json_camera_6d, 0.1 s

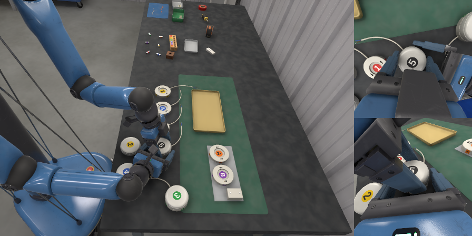R -63 118 826, 32 -35 88, 92 35 -20, 87. L -54 104 816, 24 72 65, -34 69 -63, 73. Camera 729, 8 -65 -76
{"right": {"position": [-0.063, 0.118, 0.826], "rotation": [0.235, -0.870, -0.434, 0.917, 0.346, -0.198], "gripper": 0.087}, "left": {"position": [-0.054, 0.104, 0.816], "rotation": [0.907, 0.071, -0.414, -0.344, 0.693, -0.634], "gripper": 0.073}}

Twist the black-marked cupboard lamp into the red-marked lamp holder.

{"right": {"position": [-0.065, 0.105, 0.812], "rotation": [0.235, -0.869, -0.435, 0.917, 0.347, -0.198], "gripper": 0.087}, "left": {"position": [-0.053, 0.086, 0.806], "rotation": [0.908, 0.071, -0.414, -0.343, 0.693, -0.634], "gripper": 0.064}}
